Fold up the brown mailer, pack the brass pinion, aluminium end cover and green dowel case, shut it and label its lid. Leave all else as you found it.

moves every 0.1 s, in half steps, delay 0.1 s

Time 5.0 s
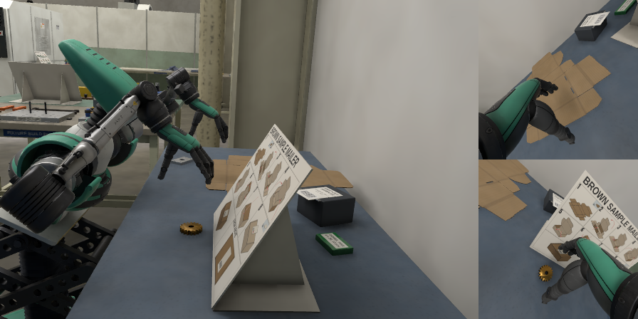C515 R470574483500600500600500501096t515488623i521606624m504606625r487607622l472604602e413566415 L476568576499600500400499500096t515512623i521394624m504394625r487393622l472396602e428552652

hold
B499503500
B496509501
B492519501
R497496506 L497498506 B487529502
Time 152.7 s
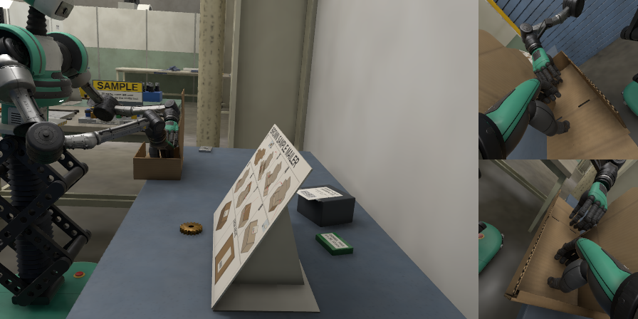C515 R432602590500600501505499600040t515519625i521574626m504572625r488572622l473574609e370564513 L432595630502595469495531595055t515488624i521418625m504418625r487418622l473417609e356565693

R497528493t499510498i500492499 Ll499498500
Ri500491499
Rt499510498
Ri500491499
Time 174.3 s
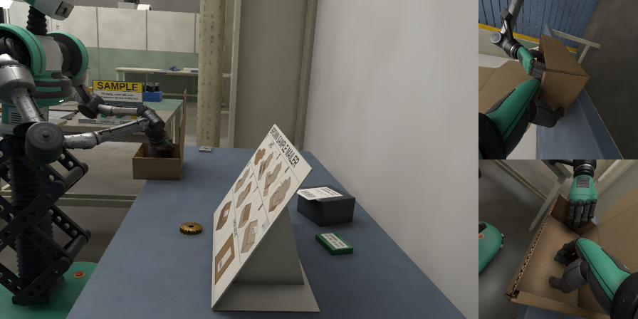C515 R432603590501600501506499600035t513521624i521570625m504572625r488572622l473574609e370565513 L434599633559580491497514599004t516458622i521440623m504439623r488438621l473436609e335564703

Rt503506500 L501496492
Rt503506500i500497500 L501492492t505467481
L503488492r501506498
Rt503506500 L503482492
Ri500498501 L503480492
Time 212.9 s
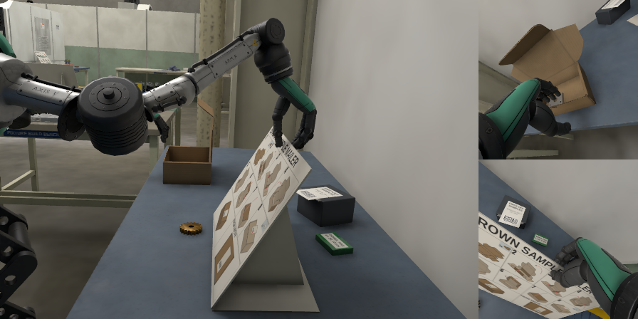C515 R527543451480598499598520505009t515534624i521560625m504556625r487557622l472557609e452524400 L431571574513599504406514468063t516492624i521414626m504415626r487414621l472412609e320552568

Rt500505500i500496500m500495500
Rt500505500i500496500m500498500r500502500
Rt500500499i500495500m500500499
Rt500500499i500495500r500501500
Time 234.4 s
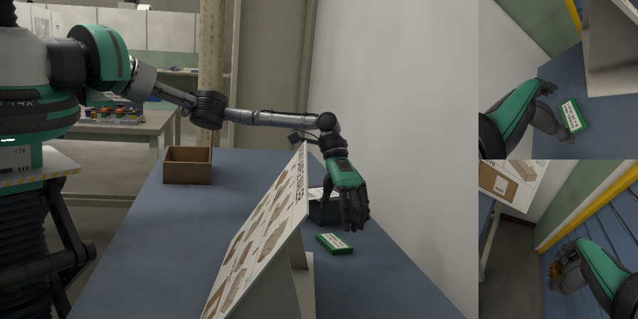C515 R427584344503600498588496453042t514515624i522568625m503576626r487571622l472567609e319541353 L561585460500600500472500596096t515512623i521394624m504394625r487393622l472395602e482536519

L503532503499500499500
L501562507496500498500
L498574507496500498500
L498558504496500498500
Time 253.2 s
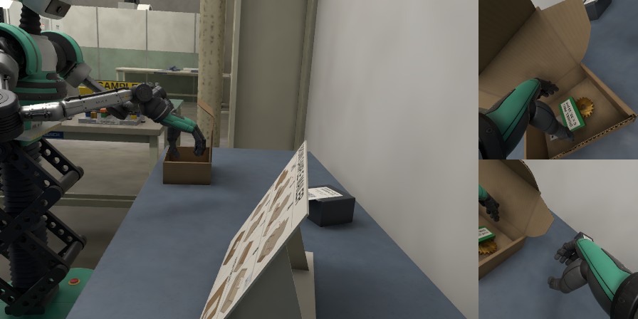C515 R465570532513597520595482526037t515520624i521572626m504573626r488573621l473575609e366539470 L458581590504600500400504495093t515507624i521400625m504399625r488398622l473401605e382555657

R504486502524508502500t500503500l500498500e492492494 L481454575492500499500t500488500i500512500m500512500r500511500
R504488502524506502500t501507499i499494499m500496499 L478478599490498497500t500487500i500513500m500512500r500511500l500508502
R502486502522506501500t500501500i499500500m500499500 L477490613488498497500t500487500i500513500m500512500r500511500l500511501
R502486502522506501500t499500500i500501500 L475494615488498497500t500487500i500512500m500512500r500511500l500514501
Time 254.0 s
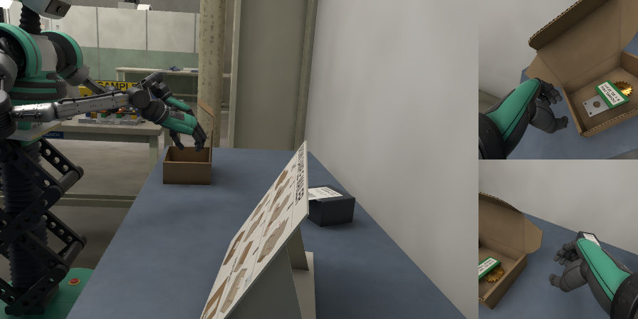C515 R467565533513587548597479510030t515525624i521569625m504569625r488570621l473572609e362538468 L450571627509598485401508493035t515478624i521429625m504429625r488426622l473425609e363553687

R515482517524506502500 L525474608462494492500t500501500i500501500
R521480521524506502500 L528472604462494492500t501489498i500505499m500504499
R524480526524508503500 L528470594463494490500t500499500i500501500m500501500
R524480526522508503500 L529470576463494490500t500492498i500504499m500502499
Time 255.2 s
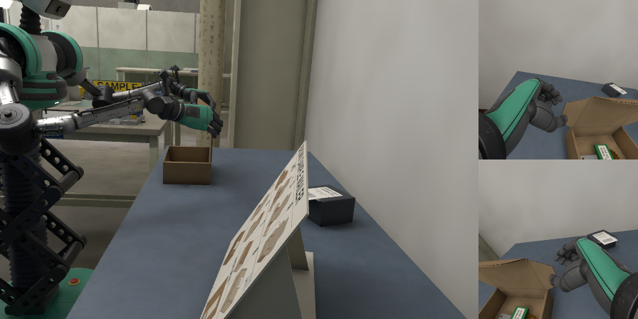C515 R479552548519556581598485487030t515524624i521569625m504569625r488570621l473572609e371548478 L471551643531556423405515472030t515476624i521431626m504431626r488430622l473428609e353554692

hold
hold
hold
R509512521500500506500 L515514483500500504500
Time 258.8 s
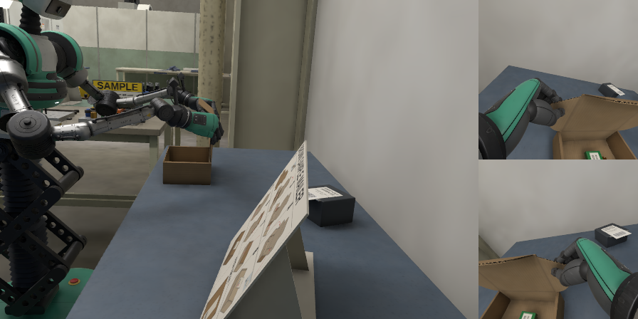C515 R483560559518557580598488486000t516538624i522550626m502549624r487548622l473549610e376553486 L477558633530556423405512472000t515460624i522449625m502450625r487450622l472451609e359558685

R476500502501528510500 L474498494497474510500
R468500506503536514500 L469496490495464512500m497510494
R467500508503538514500 L469496488493462514500
R471500512505538512500 L475498486493462514500e488530471
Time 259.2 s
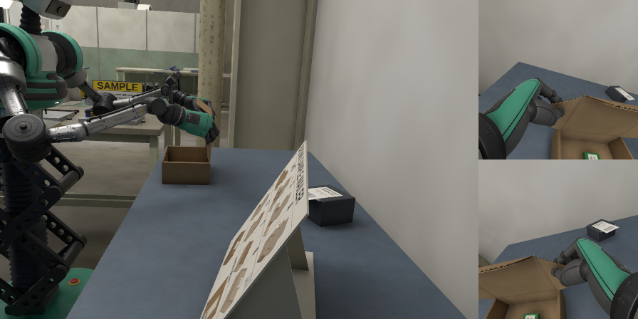C515 R479560559527557578596494471000t516538624i522550625m502549624r487549622l473549610e372556486 L473559632538557427410506458000t515461624i521449625m508449625r487449622l472451609e356561683

R477500517507538512500t504540477i497476487m503489494r501493497 L479498483491462511500e494528464
R479500519509538513500 L481498479491462509500m498512494r502508496
R479502521509538511500 L481498477489462509500
R481502523507538508500 L484500475490462507500
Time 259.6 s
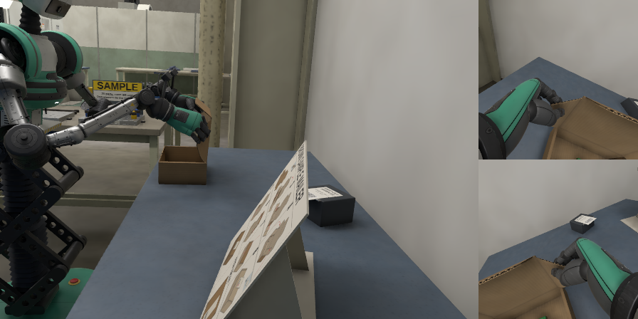C515 R475559561544557569583504444000t515538624i521550625m505549624r487548622l473549610e369564495 L469558630553557438426496433000t514461624i521449625m503449625r488448622l472451609e354568674

R482502525508538506500e507526555 L488500475492462505500
R486502527508538504500e510522557 L490500473494462504500
R486502527508538502500 L492500471494460504500
R486502529506538502500 L492500471494460502500r501506497
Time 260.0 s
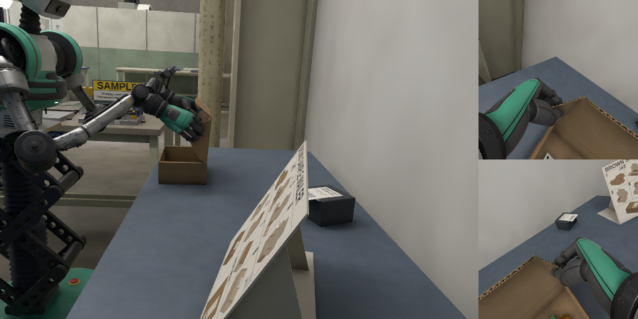C515 R472559563557557559567509427000t516538624i521550625m506549624r487547621l473549610e370568503 L467558628565556449443491418000t514461624i521449625m501449625r488449621l472451609e355572666

R488500531508538502500 L492500469492462501500e524508441
R490500533512536503500 L494500470488464501500e529498456
R492500536518532503500 L498500468484466501500m503512493r500504498e532492466
R494500540522530501500e517498551 L498500464478470499500e532488472
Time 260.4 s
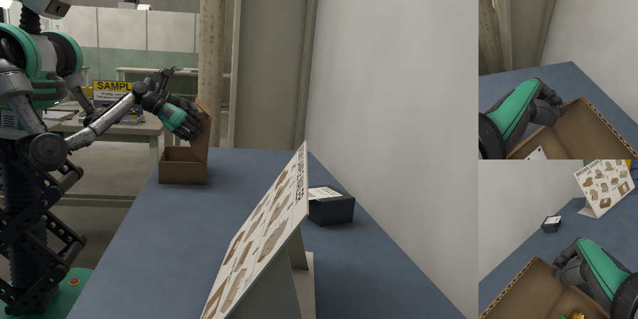C515 R471559565571555544545513412000t515537624i521550625m506550624r487548622l473549610e372571515 L466558625576555466468487406000t514461624i521449625m501449625r488450621l472451609e359574656

R494500540526526502500e520492537 L500498462474474498500e530488474
R496500532520514499500t505540477r503491496e515494521 L500498466480486499500e519492481
Rt507541476m499488494r502492496
hold
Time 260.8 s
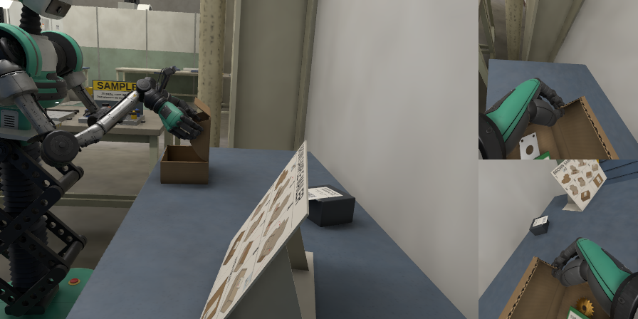C515 R470560568579552534525523406000t514538624i521551626m506552625r487551623l473549610e376570522 L466559622583552478489476403000t514460623i521447626m507445626r487445622l472451609e365571652

R497498522
hold
R487506521510492497500t506534482i498477489m504488494r502492497 L491506479492508494500t505467482i498521490m498514494r501507497
R469518520515490489500t504528488i498481492m504490496r502493497 L471518478491510485500t504473487i498517492m498512495r501506497
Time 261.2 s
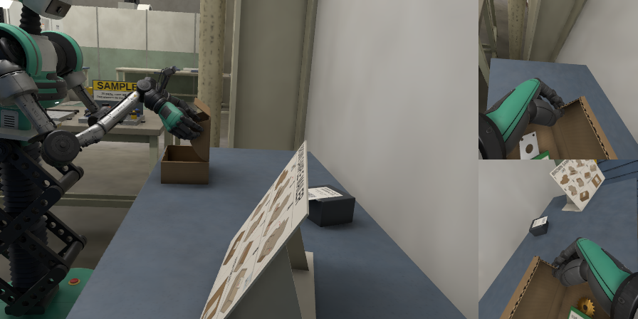C515 R470560568579552533525523406000t514538624i521552626m501554626r486552623l473549610e376570522 L466559622583552478490476403000t514460623i521447626m507445626r487445622l472451609e365571651

R453530517515490481500t503523490i499484493m503491496r502494497 L455528479489510479500t504478491i498515494m498511496r501506498
R445536515515490479500t503520492i498485494m502492497r502494497 L447534477489510477500t504481492i499514494m500510495r501505498
R449544515515490481500t503518493i499486494 L451540479489510479500t504483493i499513495m500510495
R457552513515490483500t504517494i503487495m501493496r501495498e439516458 L459548481489512481500t504485494i501513495
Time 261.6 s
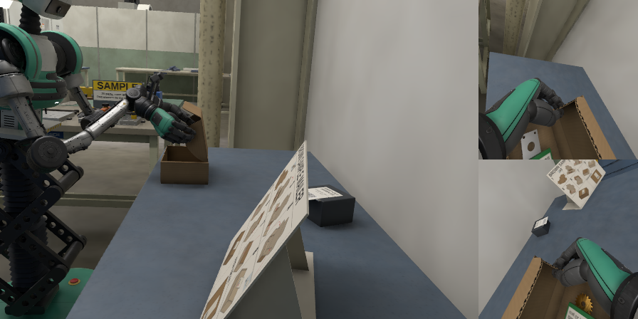C515 R462563568585538537529524408001t513538623i517552626m504554626r487553623l473549610e363576515 L458563621590538476485476404001t513460623i520445626m503443628r487445623l472451609e351577657

R463558514513488485500t503516495i502487496m500493497 L463554482489512483500t503486495r501505498
R465562514511488487500t503515496i501488496 L465558484491512483500t503486496i498512496
R473552510501490490500e442514490 L475548486501510490500t503486496m501510496r501504499e443510508
R488532505486496497500t503515495e465512510 L487528491514506499500t504486496r501503499e470508494
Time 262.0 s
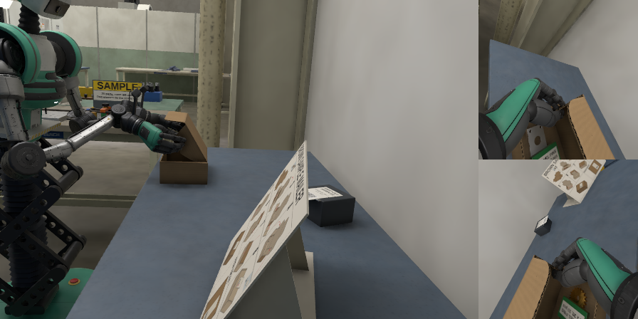C515 R454572568588524541535525410003t513536624i521554627m503555627r487553623l473549610e352578509 L450571620593524472478475406003t513462624i522444627m503443627r487446622l472451609e338579661

R498514504480498503500i499487495 L496510496520502505500i499513495
Rt503514496m501494497 Lt504487496
Rt502513496r500497499 L502504494t503488496m501508496
Rr500498499 Lr500501500
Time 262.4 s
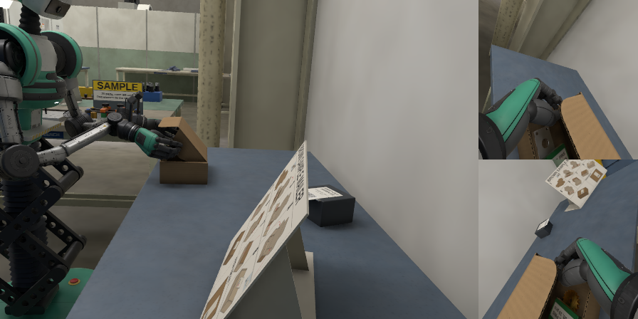C515 R453574568588527538535515408001t514538624i521554627m503553626r488551622l473549610e351579511 L449573620593528476479485403001t514461624i522444627m503445627r488447622l472451609e337580660

hold
Rt501509497i499490497m500496498
Rt500503499i500497499m500499499r500499500
Rt500499500i500501500m500501500r500501500l500501500
Rt500499500i500501500m500501500r500502500l500502500
R504506506500498502500t500498500i500501500m500502500r500502500l500503500
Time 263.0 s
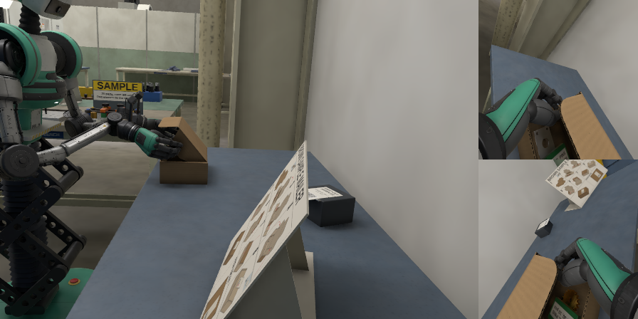C515 R453574568588528538535516408003t514537624i521555627m504554626r487551623l473549610e351579511 L449573620593528475479484404001t514461624i522444627m503445627r487447622l472451609e337580660

Rt500498500i500501500m500502500r500503500l500503500
Rt500494500i499506499m500507500r500507500l499507500
Rt500489500i500514498m500514499r501510499l500517500
Rt501491500i499516498m501514499l500515500
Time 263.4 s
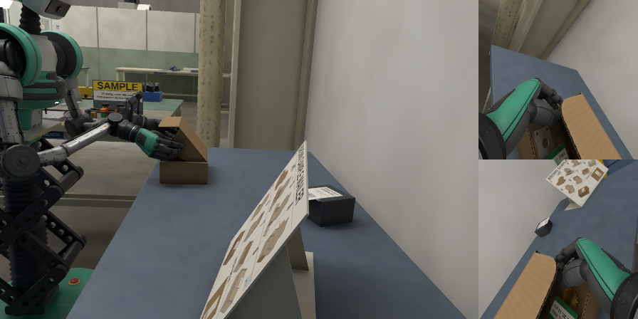C515 R453575569588528539536516408013t514532624i521561627m504560626r487557622l472555610e351579511 L449573620593528475479484404001t514461624i522444627m503445627r487447622l472451609e337580660

Rt501496500i500510496m501510498r500507499
Ri500500499m500500499r500507500l500504500
Ri500495500m500497500r500506500 L500504496500502502500
Ri500495502m500496501r500504500
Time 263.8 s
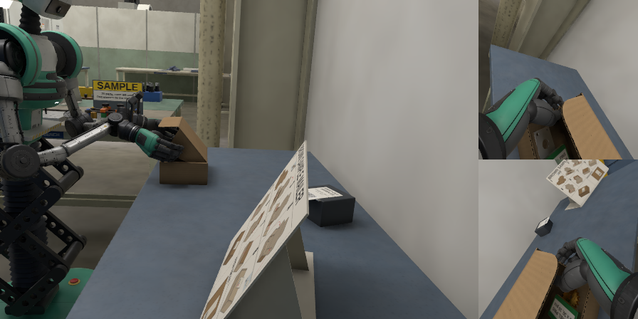C515 R453575569587529539536516408031t515526624i521572624m504571624r487566621l473569610e351579511 L449573620593528475479484404001t514461624i522445626m503445627r487447622l472451609e337580660

hold
Rm500497500r500499500
Ri500498500r500498500
Rr500497500
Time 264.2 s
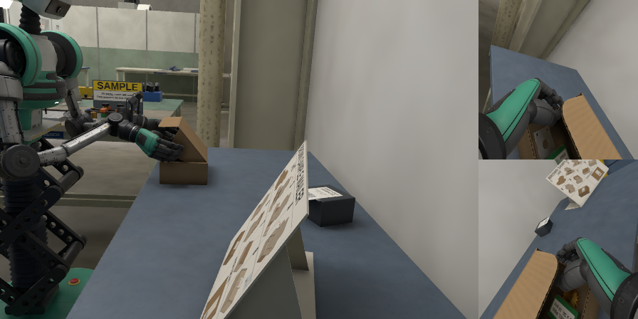C515 R453575569588529539536516408027t515526624i521568626m504568626r488570621l473569610e351579511 L449573620593528475479484404001t514461624i522445626m503445627r487447622l472451609e338580659

Rm500498500
R498498500m500498500r500499500 Lt501488496i498513495m501507497
R484492495500500502500i501498500
R469486490500498504500
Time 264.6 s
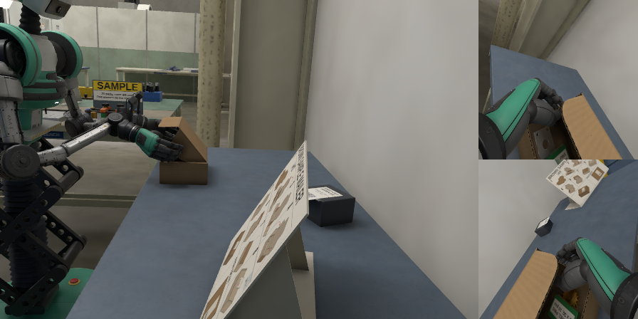C515 R453575569587529539536516408026t515526624i521567626m504567626r488567621l473569610e351579511 L449573620593528475479484404001t514461624i522445626m503445627r487447622l472451609e338580659

R453482487500498506500m500498499
R449480481498498506500t500498500i500502499m500501499r500503500l500503500
R470484470490488507500t500492500i500509499m499508499r500509500l500509500
R495488456481478509500t500487500i499515500m499515499r500513500l500514499e497470424
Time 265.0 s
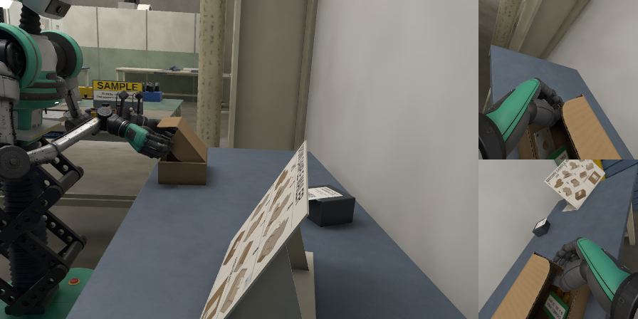C515 R444571565585534541538515409030t515524624i522569625m504569625r488570622l473573610e345578505 L449573620593528475479484404000t514461624i521447626m504446627r487447623l472451609e338580659

R511492449475472508500t500487500i499514500m500514500r500512500l500512499e508456410 Li499510496m501506497r500501500
R513490447475470508500e508448408
R511488451475470510500i500503500e507444414
R511486455473470510500
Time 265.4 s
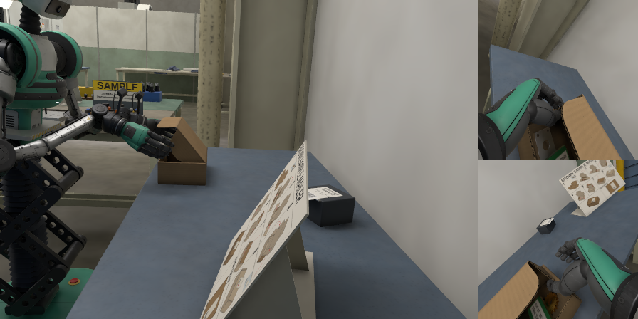C515 R445570555573546551556503417056t515512624i521582625m504582625r488582622l473584609e347569487 L449573620592528475478484404000t514461624i521447626m505446627r487447623l472451609e337580660

R514474473473470510500r500501500 Lm500505498
R515464489475470510500
R516456503475470510500
R516454505473472510500
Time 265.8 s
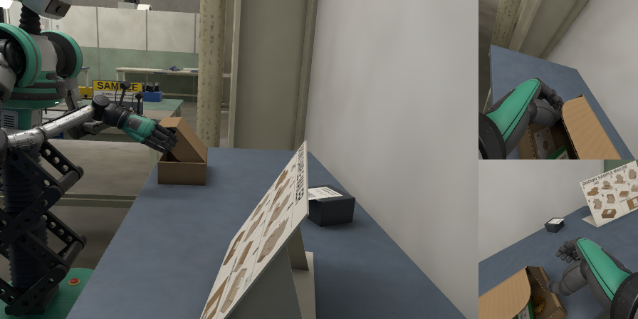C515 R447565552560558555570495429056t515511624i521582625m504583625r488583621l473585609e350560479 L449573620592528475478484404000t514461624i521447626m504445627r487447623l472451609e338580660

R516454505473472510500e546454477
R516454503475470510500
R516456503475470510500
R516454505475470510500
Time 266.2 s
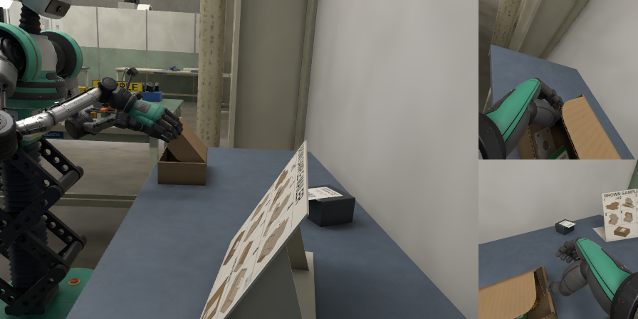C515 R450555554543573553585488448056t515511624i521582625m504583625r488583621l473585609e361550474 L449573620592528475478484404000t514461624i521447626m504445627r487446623l472451609e337579659

R516456507475470510500
R515456509475470508500
R508468525475470508500
R503480544475470510500
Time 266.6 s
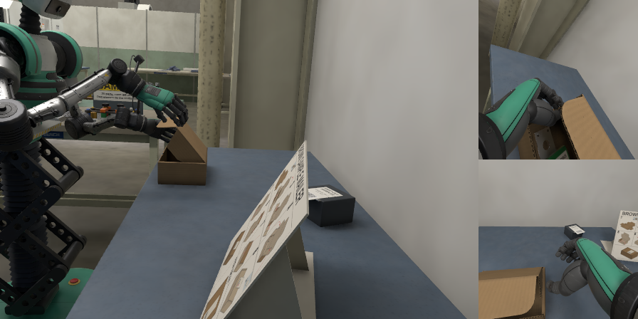C515 R452548555529583548593486467056t515511624i521582625m504583625r488583621l473585609e368545475 L449573620592528475478484404000t514461624i521447626m504445627r487446623l472451609e337579659

R498490558473470510500
R498492562473470510500
R496492562475470508500
R496492562475470510500
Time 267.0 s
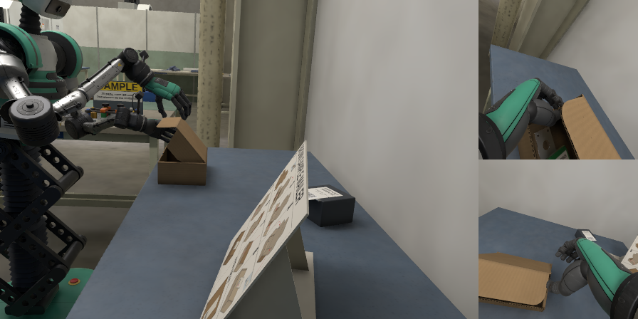C515 R451547566514592536599489489056t515511624i521582625m504583625r488583621l473585609e380544483 L449573620592528475478484404000t514461624i521447626m504445627r487446623l472451609e337579659

R496492562475470510500
R496492564475470510500e557472556
R496498564475472510500
R496506562475472512500
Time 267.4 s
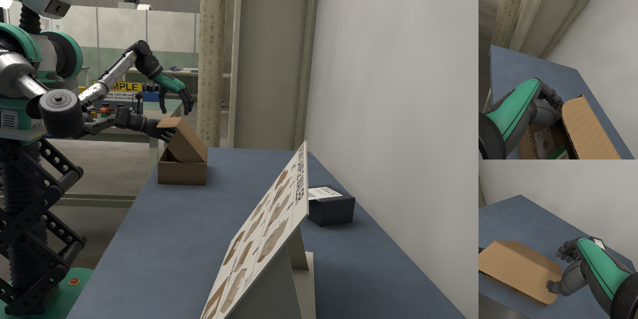C515 R449546580500598519599497514056t515511624i521582625m504583625r488583621l473585609e394538497 L449573620592528475478484404000t514461624i521447626m504445627r487446623l472451609e337580659

R496516562475472514500
R496522564475472514500
R496526564477474517500
R496526560479476515500
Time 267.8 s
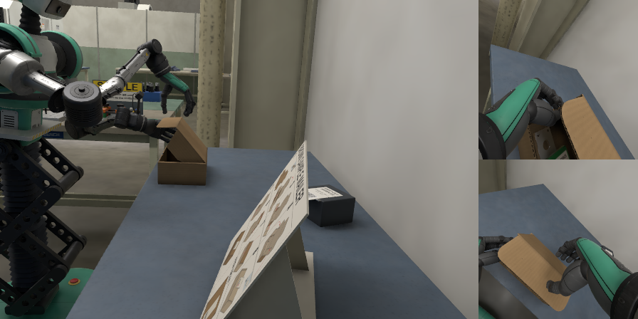C515 R448549590489599503595509530056t515511624i521582625m504583625r488583621l473585609e400535507 L449573620592528475478484404000t514461624i521447626m504445627r487446623l472451609e337580659

R499528542485484509500
R498528524
R499528512 Lt501487495r500502499
R499526510
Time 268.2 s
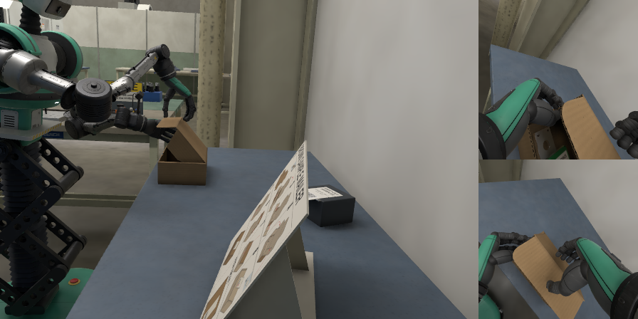C515 R447555598484598493591518538056t515511624i521582625m504583625r488583621l473585609e403534518 L449573620592528475478484404000t514461624i521447626m504445627r487447623l472451609e337580659

R499516508500500500500
R500506504
R500500500
hold
